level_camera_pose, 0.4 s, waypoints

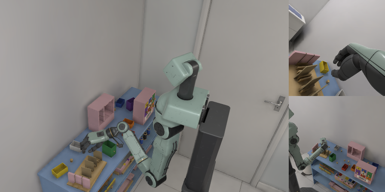R -256 1201 1110, -52 86 -3, -79 -49 -37, 23, tips 20 35 149, 30 77 150, 8 77 150, -14 48 79. Base. Camera 1375, 4 57 82, 100 -8 0
R436800527448586497421451463023t500500500i500500500m500500500r500500500 B500500500

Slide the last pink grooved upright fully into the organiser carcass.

R432802512457590502437472428023
